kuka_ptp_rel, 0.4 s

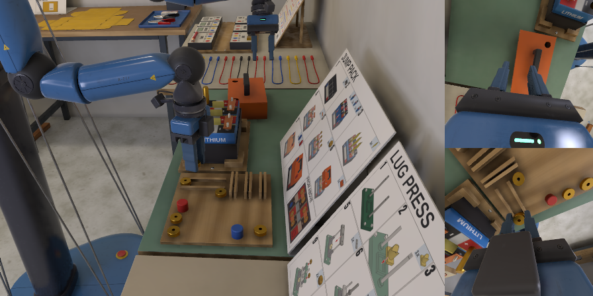R joints 5 1 99 0 -99 18, 439 -252 79, 0 -1 -100, -40 -92 1, 25. L joints 9 37 57 24 -98 81, 636 218 160, -2 -41 -91, -100 4 0, 40. Torso joints 843. Base. Camera 513 -1028 570, -1 86 -51, 100 -1 -4

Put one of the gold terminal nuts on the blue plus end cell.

R: PTP_REL {A1 -4.15, A2 2.48, A3 0.34, A4 0.02, A5 -2.52, A6 -31.89}
R: GRIP(12.3)
